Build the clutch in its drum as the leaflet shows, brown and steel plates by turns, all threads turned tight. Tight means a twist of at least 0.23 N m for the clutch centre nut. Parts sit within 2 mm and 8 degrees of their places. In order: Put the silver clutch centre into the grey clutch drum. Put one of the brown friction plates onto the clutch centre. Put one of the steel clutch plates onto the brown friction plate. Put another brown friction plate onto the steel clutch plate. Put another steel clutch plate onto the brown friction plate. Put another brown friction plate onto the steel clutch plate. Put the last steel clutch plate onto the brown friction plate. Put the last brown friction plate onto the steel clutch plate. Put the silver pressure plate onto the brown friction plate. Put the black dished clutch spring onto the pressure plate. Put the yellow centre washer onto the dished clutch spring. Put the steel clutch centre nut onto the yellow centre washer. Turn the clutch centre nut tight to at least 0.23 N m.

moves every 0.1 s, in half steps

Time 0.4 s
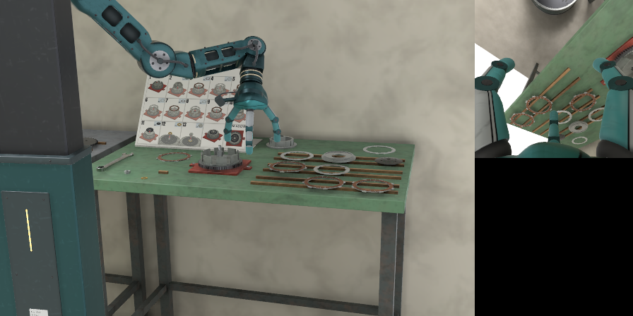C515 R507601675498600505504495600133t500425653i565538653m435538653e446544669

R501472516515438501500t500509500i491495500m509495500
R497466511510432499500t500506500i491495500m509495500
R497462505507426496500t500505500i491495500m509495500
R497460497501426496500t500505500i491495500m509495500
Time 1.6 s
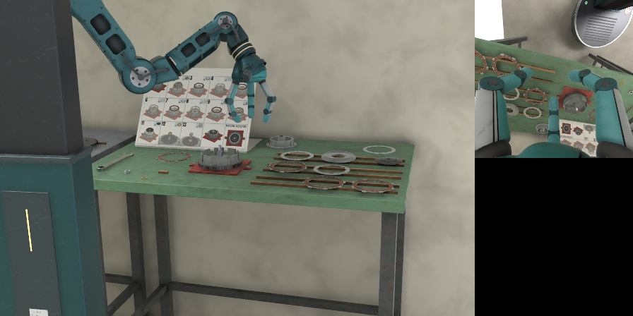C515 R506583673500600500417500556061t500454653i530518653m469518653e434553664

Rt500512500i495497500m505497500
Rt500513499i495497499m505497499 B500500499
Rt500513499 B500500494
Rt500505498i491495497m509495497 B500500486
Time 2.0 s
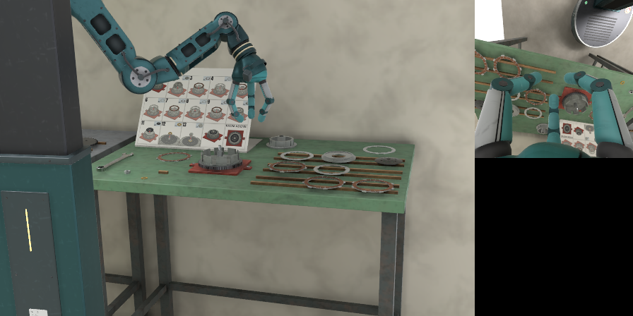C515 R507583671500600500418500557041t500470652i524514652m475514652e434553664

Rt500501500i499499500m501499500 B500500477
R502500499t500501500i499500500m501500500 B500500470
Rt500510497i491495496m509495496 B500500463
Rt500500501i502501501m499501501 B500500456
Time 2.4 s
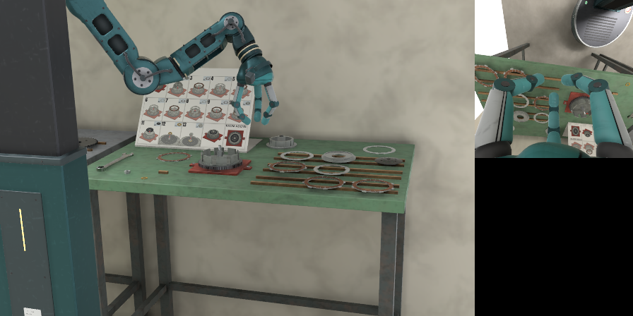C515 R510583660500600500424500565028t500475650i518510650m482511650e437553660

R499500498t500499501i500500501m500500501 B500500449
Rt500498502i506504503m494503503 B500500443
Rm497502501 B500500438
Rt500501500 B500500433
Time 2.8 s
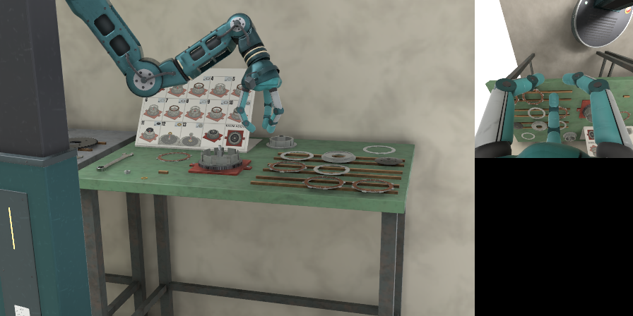C515 R513583637500600500437500577036t500473652i523513653m477513653e441553651

R499500498 B500500429
B500500425
B500500422
B500500420
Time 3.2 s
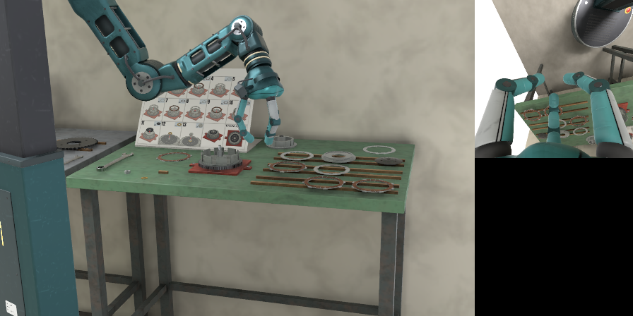C515 R511583608500600500456500590037t500473652i523514653m477514653e444553639

B500500418
B500500417
B500500417
B500500417
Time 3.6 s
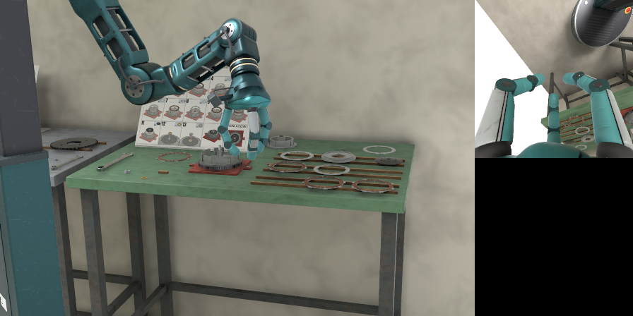C515 R502583578500600500480500598037t500473652i523514653m477514653e444553624

B500500419
B500500422
B500500425
B500500428
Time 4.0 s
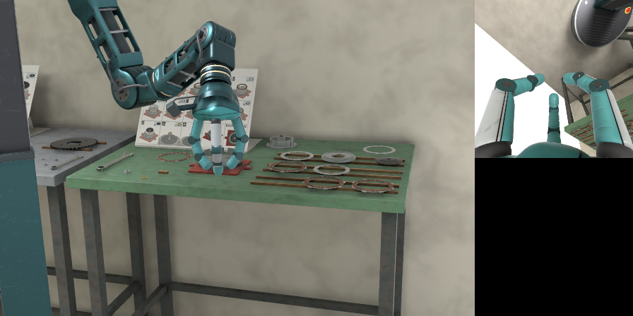C515 R486583553500600500504500600037t500473652i523514653m477514653e441553611

B500500432
B500500437
B500500442
B500500449
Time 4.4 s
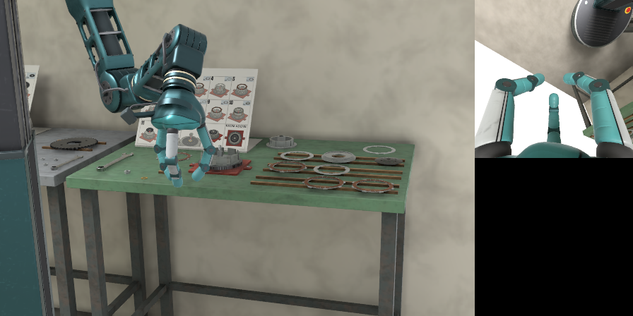C515 R470583536500600500522500597037t500473652i523514653m477514653e436553601

B500500455
R503500501 B500500462
B500500469
B500500477
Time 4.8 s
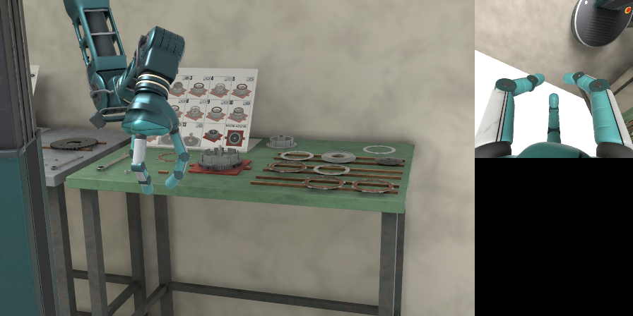C515 R459583528500600500533500594037t500473652i523514653m477514653e433553596

B500500484
R501500502 B500500492
B502500500
B509500506
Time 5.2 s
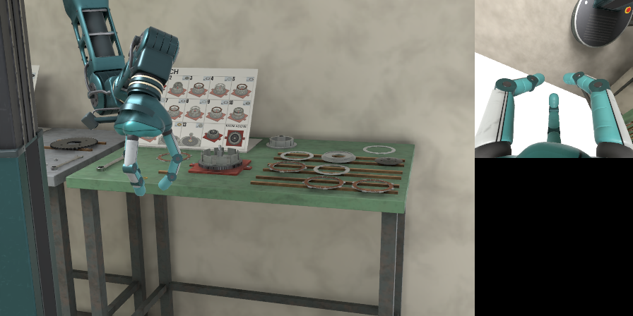C515 R457583527501600500535500594037t500473652i523514653m477514653e432553595

B518500512
B527500518
B535501524
R509502501 B543501529
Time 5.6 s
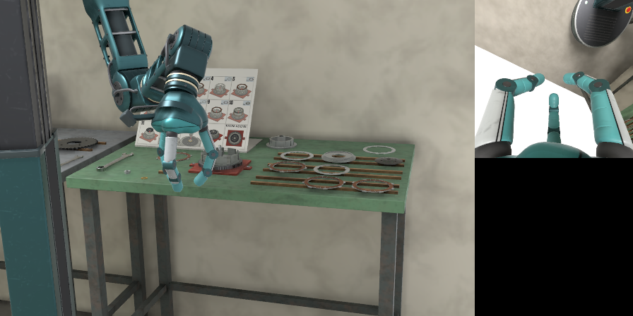C515 R477583532501600500529500596037t500473652i523514653m477514653e444553598

R507500502 B549501531
B555502535
B560502539
B565503541
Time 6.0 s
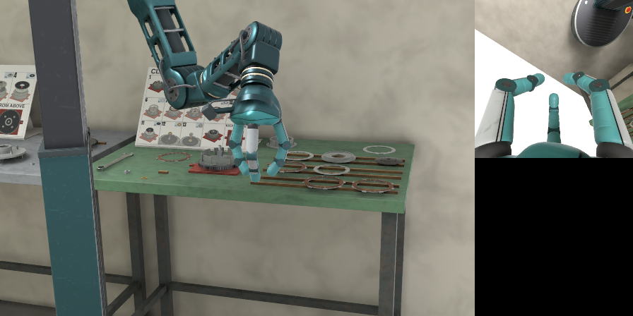C515 R512583545501600500518500598037t500473652i523514653m477514653e471553606

B567503543
R503500503 B569503543
B570503543
B569503543
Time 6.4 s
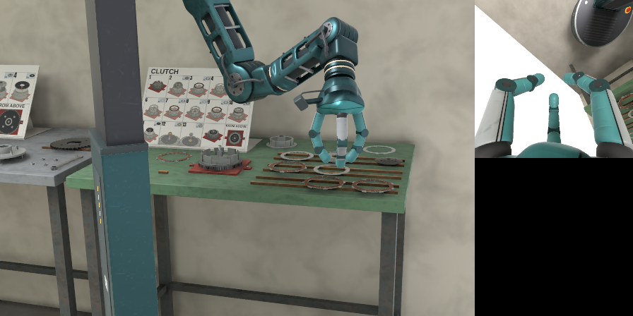C515 R553583566500600500505500600037t500473652i523514653m477514653e504553621

B567503542
B564503540
B560502538
B555502534
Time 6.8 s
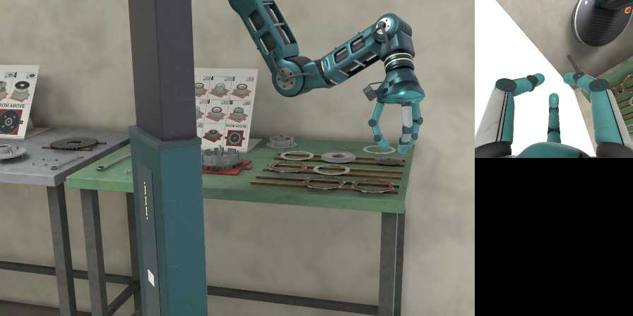C515 R587583589500600500493500600037t500473652i523514653m477514653e533553638

B549502531
B542501526
B535501521
B527501517
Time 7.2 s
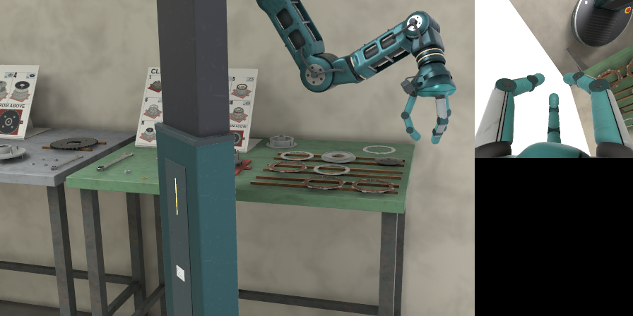C515 R608583607500600500485500599037t500473652i523514653m477514653e551553652

R495498497500500500500 B518501511
B509501505
hold
hold
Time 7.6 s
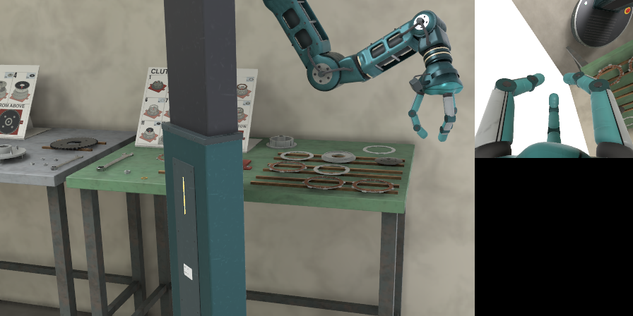C515 R611583610500600500483500599037t500473652i523514653m477514653e555553656

hold
R500500500
hold
hold
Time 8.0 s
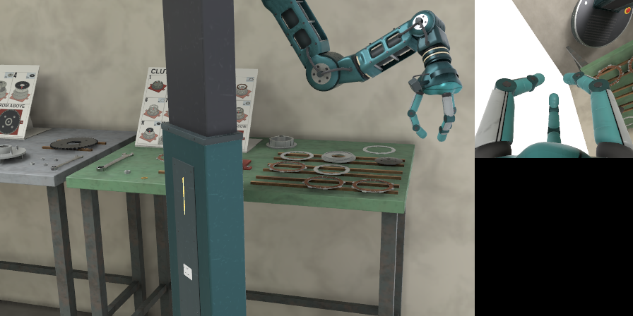C515 R611583610500600500483500599037t500473652i523514653m477514653e555553656

hold
hold
B500500500
R500504500
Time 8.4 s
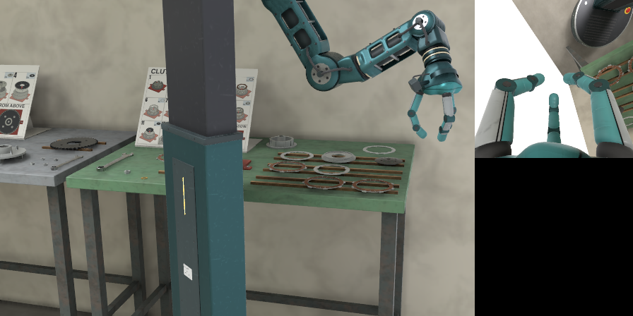C515 R611583610500600500483500599037t500473652i523514653m477514653e555553656

R501516502e500516500
R501532502e500534500
R500544500e500544500
R500552500e498544501
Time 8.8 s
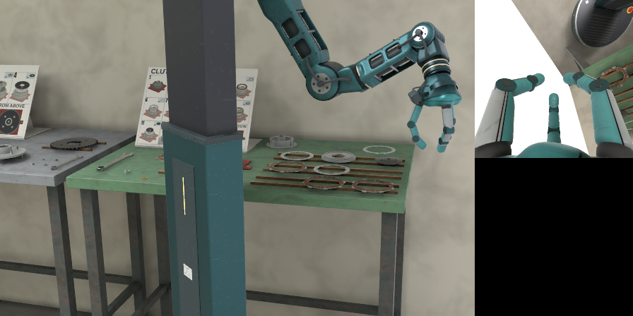C515 R611591610500600500483500599037t500473652i523514653m477514653e555559656

R500550500e496544501
R500542500e500542500
R500540500e500542500
R500542500e500542500
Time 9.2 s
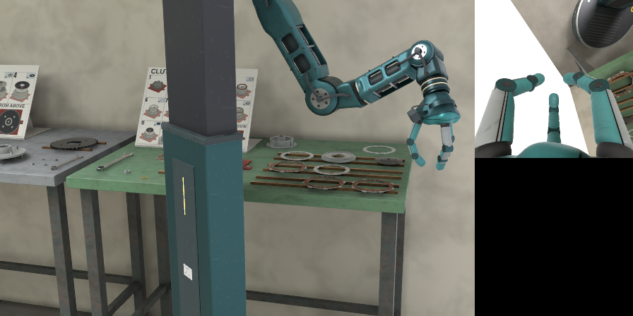C515 R611601610500600500483500599037t500473652i523514653m477514653e554569656

R500540500e500542500
R500538500e502540499
R500528500e504538499
R500514500e504524499
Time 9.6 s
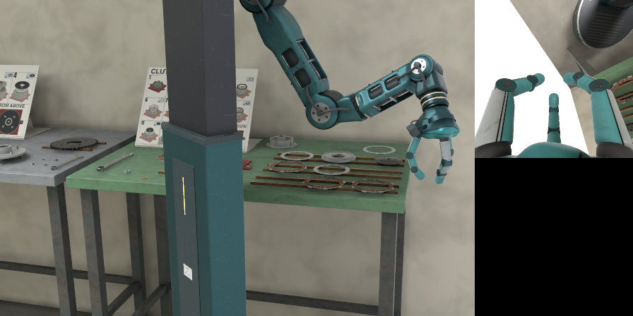C515 R611609610500600500483500599037t500473652i523514653m477514653e555578656

R500504500
hold
hold
hold
R490500522500494500500
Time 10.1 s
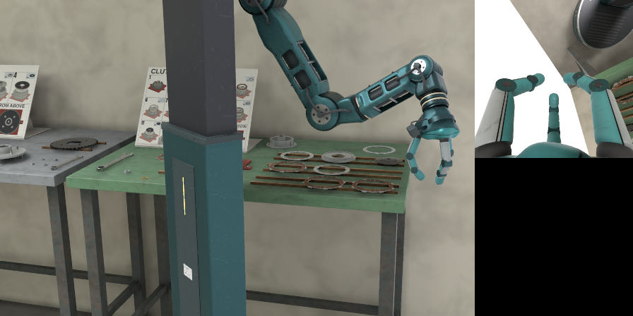C515 R611609610500600500483500599037t500473652i523514653m477514653e555578656

R480502549500490500500
R469502578500486500500
R462502597500484500500
R455502607500486500500
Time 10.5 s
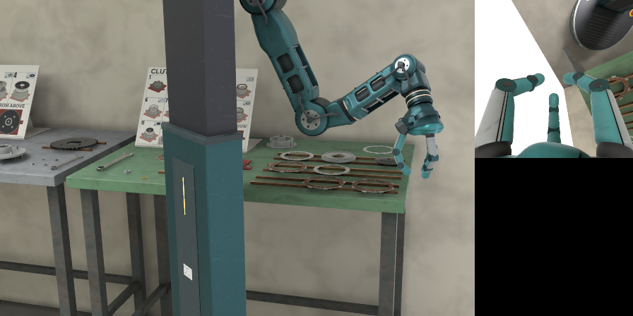C515 R605609625501600499474501596037t500473652i523514653m477514653e547584664

R453502612501486502500
R453504614503482501500
R455504614503476501500
R456504616501470502500
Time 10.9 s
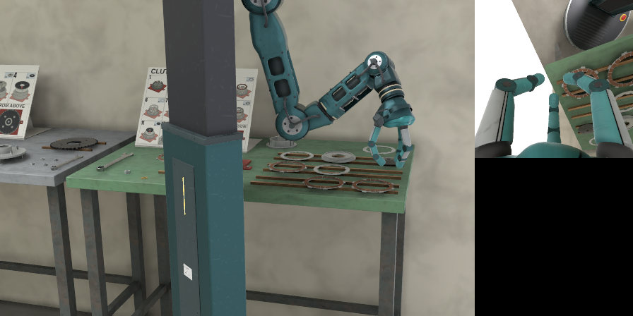C515 R595609650501600499460501592037t500473652i523514653m477514653e533589674

R454504616501468502500
R454504616503464501500
R453502614503460501500
R453502614503456501500
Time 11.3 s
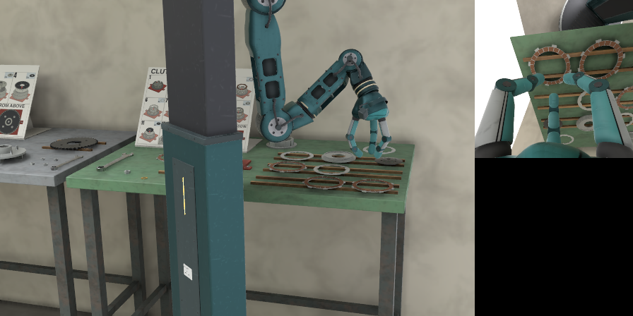C515 R585610675500600499437501578037t500473652i523514653m477514653e521591678

R454504616503452501500
R456504616503450501500
R456504616503450501500
R454504616503448501500
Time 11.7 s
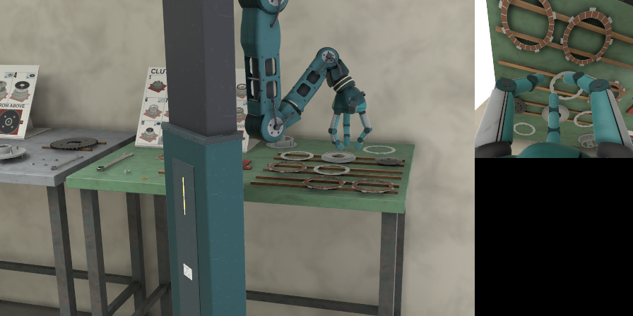C515 R575610700501600498413502550037t500473652i523514653m477514653e516591677

R454504616503448503500
R454502616503452503500
R455502618503454501500
R455504618503458501500
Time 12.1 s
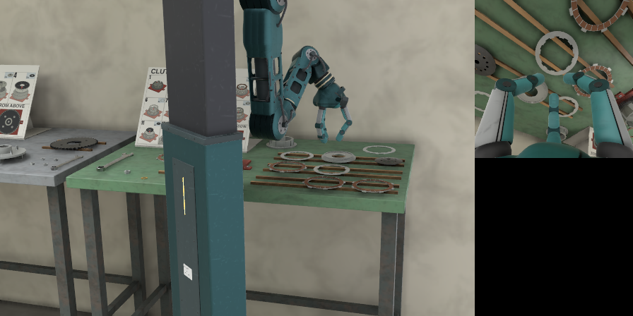C515 R565611725501600499401501515037t500473652i523514653m477514653e519590681

R453504619503460501500
R453502619503464501500
R455502618503468501500
R455502618503472501500
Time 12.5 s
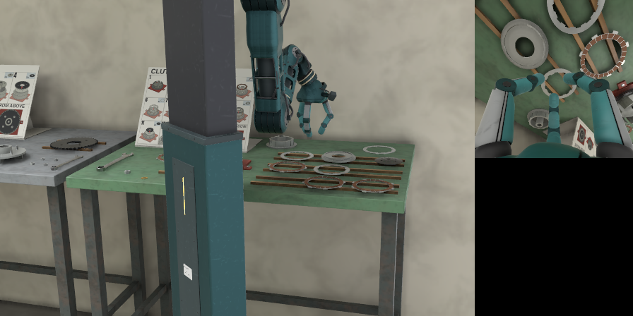C515 R555612750501600499401501488037t500473652i523514653m477514653e521589694

R455502618503476501500
R455502618503480501500
R455502618503484501500
R455500614503488501500
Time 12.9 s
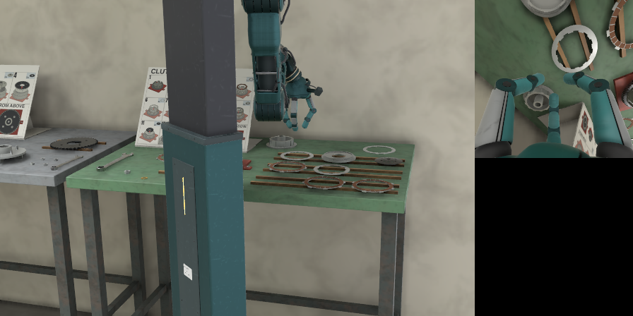C515 R545612775500600499404500473037t500473652i523514653m477514653e520583712

R459500606502492499500
R465500592502490499500
R470500575503490501500
R478500556503490501500
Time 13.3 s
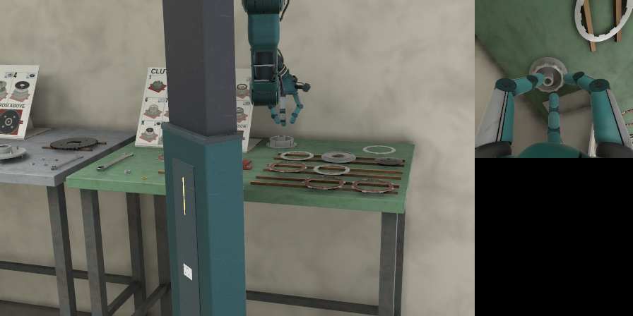C515 R537613795500600499406500466037t500473652i523514653m477514653e518575726

R485500539503492501500
R492500521500494500500
hold
hold
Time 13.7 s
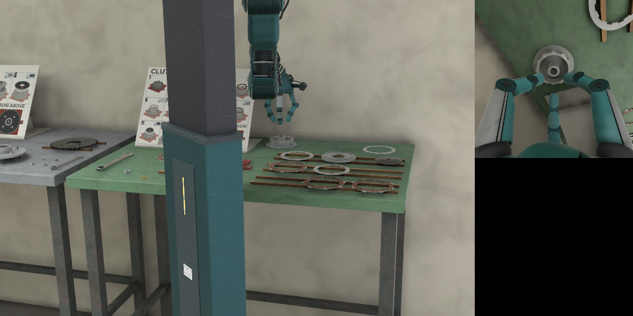C515 R535613801500600499408500461037t500473652i523514653m477514653e517572730

hold
R502522499503494501500
R502544499503488501500
R502556499500484500500
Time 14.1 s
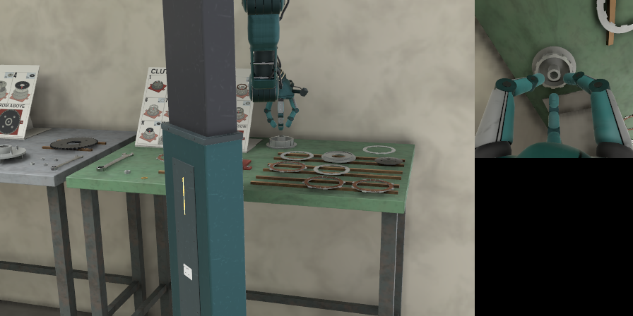C515 R535619801500600500410500456037t500473652i524514653m477514653e518573728

R503556501500484500500
R500548500500488500500
R500534500502494499500
R500518500
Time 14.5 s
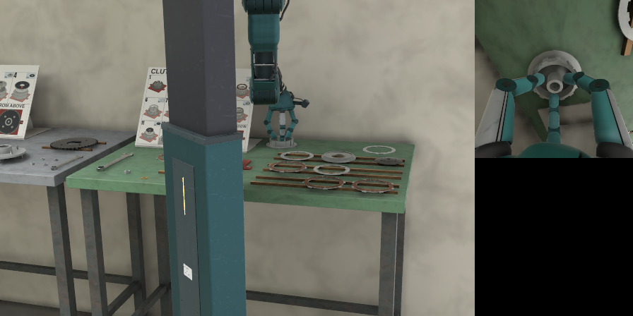C515 R535628801500600500414500449037t500473652i524514653m477514653e518575726

hold
R500500500
hold
Rt500505500i494497500m505497500
Rt500511500i490494500m510494500
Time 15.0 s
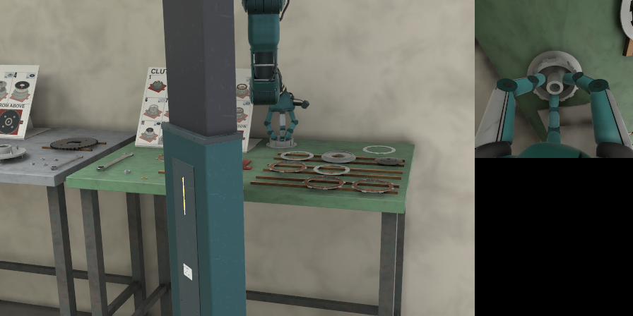C515 R535629801500600501414500449032t500476652i521512653m479512653e518575726

Rt500511500i489494500m511494500
Rt500501499i496497498m504498498
Rt500504496i490494493m508496494
Rt500509494i485491490m513492491
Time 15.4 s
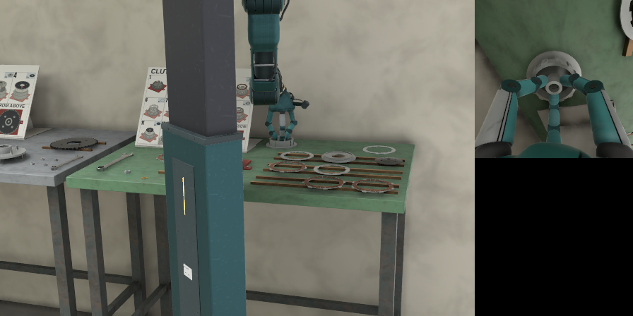C515 R535629801500600500414500449022t500480651i517510652m483510652e518575726

R501498502t500510495
R500492500
R499488498i487492493
R500486500
